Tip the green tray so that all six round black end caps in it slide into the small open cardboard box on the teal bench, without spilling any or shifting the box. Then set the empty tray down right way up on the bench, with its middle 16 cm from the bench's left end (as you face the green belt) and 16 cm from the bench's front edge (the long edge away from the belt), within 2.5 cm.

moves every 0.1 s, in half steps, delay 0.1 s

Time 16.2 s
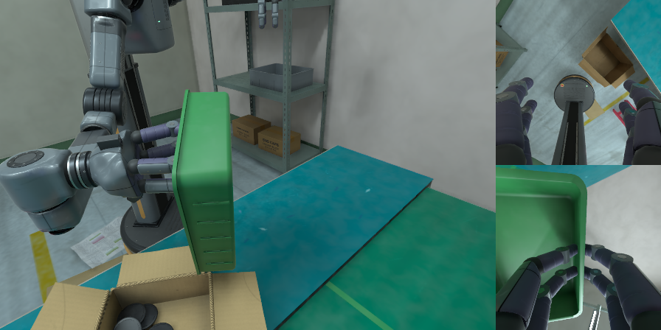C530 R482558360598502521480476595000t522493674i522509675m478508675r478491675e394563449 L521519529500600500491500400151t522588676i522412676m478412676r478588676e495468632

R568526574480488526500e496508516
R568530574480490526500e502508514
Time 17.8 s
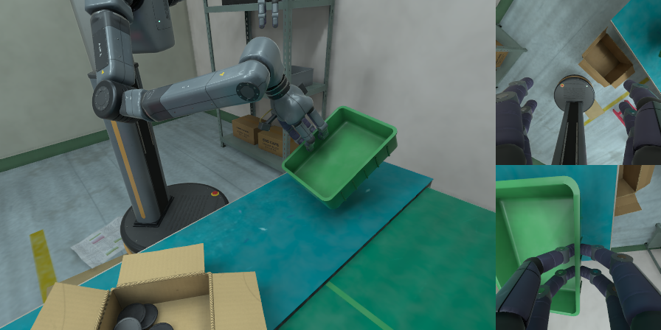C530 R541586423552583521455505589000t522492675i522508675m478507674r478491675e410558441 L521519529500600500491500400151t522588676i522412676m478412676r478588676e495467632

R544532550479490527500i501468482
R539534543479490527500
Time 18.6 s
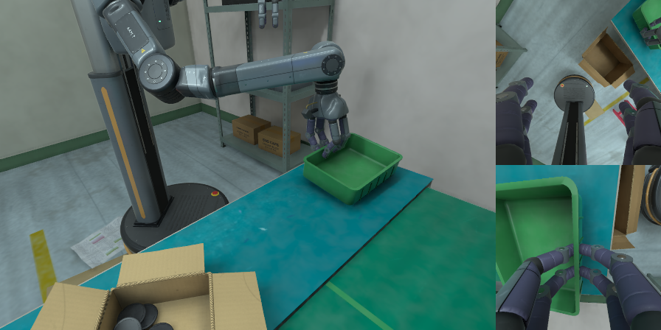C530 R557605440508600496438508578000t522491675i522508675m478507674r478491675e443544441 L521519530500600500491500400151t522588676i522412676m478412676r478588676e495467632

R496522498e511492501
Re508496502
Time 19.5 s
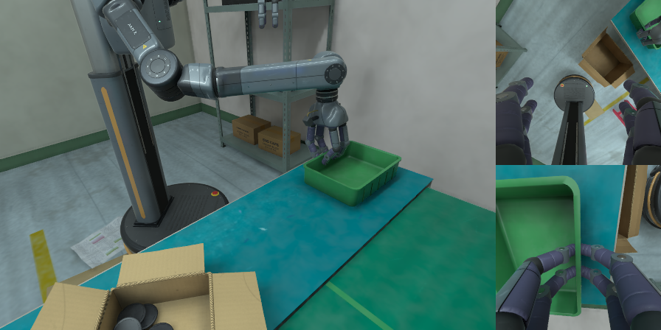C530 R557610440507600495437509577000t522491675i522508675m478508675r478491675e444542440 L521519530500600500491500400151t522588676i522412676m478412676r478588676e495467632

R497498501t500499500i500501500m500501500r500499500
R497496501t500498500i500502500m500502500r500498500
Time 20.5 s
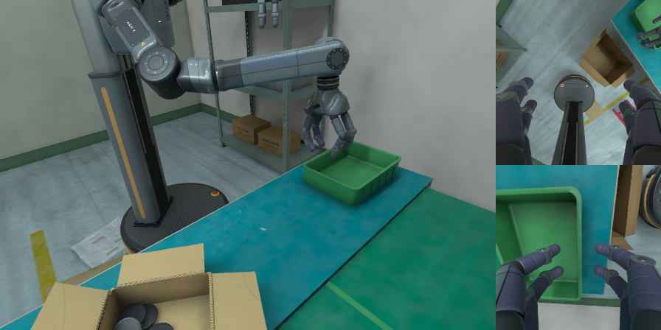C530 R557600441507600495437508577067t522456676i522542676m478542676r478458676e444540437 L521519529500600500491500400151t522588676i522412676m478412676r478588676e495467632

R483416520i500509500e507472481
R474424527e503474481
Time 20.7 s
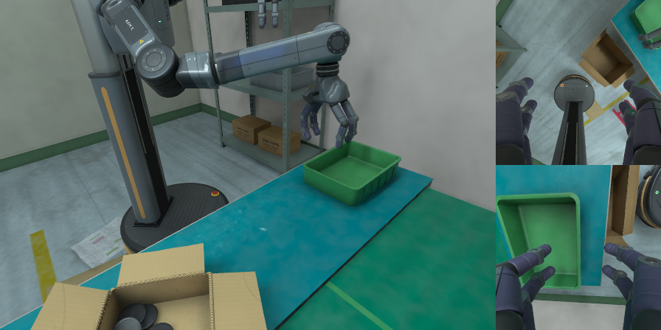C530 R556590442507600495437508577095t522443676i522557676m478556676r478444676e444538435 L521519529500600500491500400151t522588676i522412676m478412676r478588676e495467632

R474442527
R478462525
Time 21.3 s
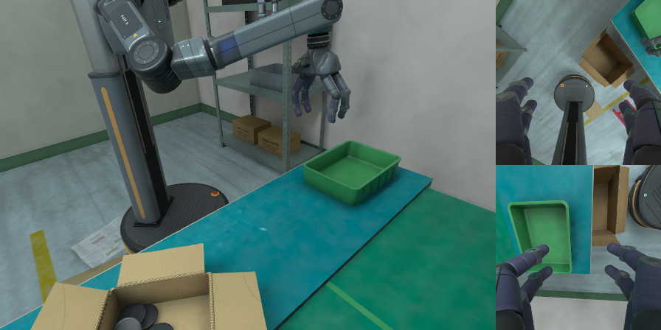C530 R551576448507600495437508577099t522441676i522559676m478559676r478441676e443534431 L521519530500600500491500400151t522588676i522412676m478412676r478588676e495467632

hold
hold
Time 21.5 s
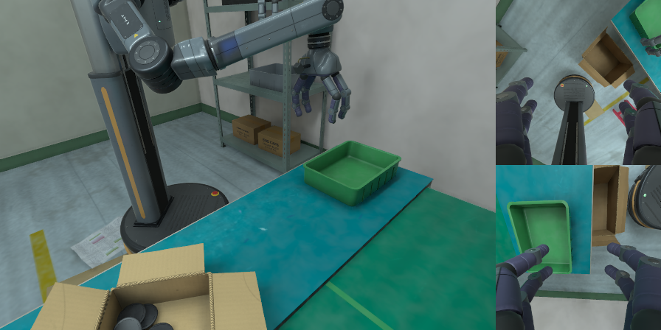C530 R551576448506600495437508577099t522441676i522559676m478559676r478441676e443534431 L521519529500600500491500400151t522588676i522412676m478412676r478588676e495467632

hold
hold
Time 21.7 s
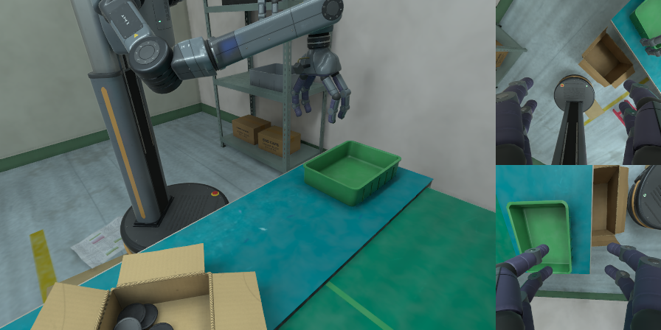C530 R551576448506600495437508577099t522441676i522559676m478559676r478441676e443534431 L521519529500600500491500400151t522588676i522412676m478412676r478588676e495467632

hold
hold
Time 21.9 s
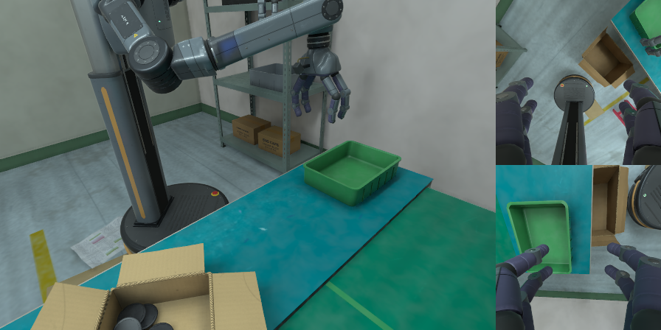C530 R550576448506600495437508577099t522441676i522559676m478559676r478441676e443534431 L521519530500600500491500400151t522588676i522412676m478412676r478588676e495467632

hold
hold
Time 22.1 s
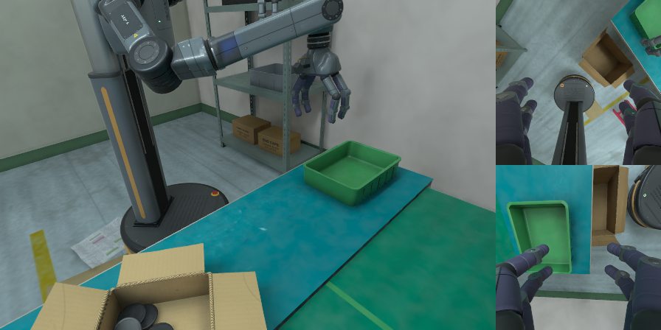C530 R550576448506600495437508577099t522441676i522559676m478559676r478441676e443534431 L521519529500600500491500400151t522588676i522412676m478412676r478588676e495467632

hold
hold
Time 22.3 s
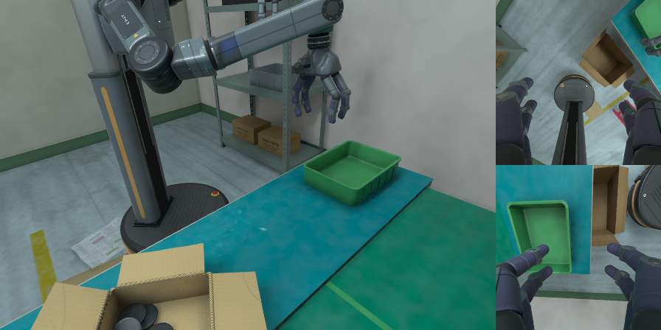C530 R551576448506600495437508577099t522441676i522559676m478559676r478441676e443534431 L521519530500600500491500400151t522588676i522412676m478412676r478588676e495467632

hold
hold
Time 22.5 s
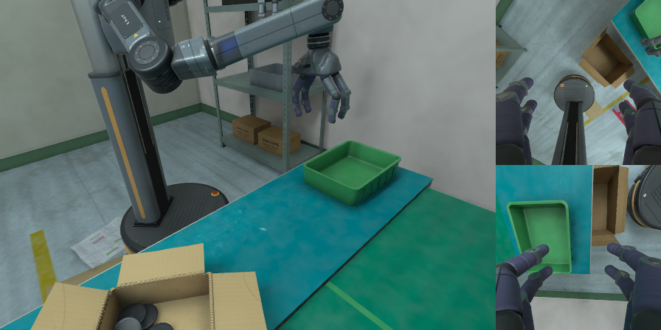C530 R551576448506600495437508577099t522441676i522559676m478559676r478441676e443534431 L521519530500600500491500400151t522588676i522412676m478412676r478588676e495467632

done
